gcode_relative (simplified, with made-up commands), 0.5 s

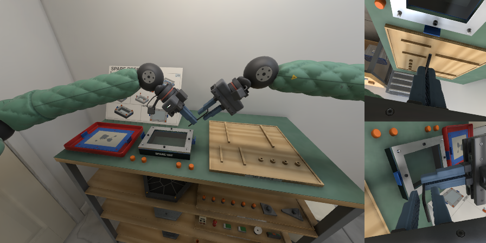R 560 -144 157, 20 69 -70, 19 67 72, 20. L 563 -107 132, -20 -68 -71, 96 -28 0, 3. Base. Camera 150 -14 379, 85 -11 -51, -13 -99 0

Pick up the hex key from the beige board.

T1 G91 G1 X-0.2 Y0.7 Z-0.6 A0.0 B0.0 C0.0 S0.0
T2 G91 G1 X0.0 Y0.0 Z0.0 A0.0 B0.0 C0.0 S0.0
